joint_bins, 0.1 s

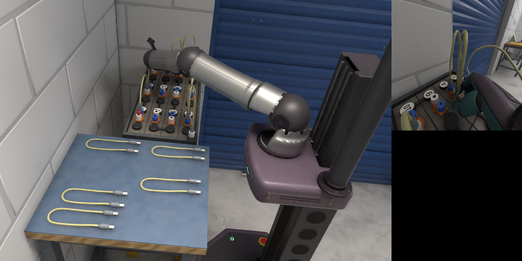R joints 34 84 -38 37 -25 55 142, 447 -655 54, 12 -61 -78, -90 -41 18, 1, tips 15 36 124, 16 57 125, 7 45 63, -10 42 56, -22 41 51. Torso joints 717. Base. Camera 332 763 792, -2 -79 -61, -100 -5 9

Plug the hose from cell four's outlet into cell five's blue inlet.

125 122 129 136 130 129 127 1 128 128 128 128 128 128 128 128 128 128 128 128 128 128 128 128 128 128 128
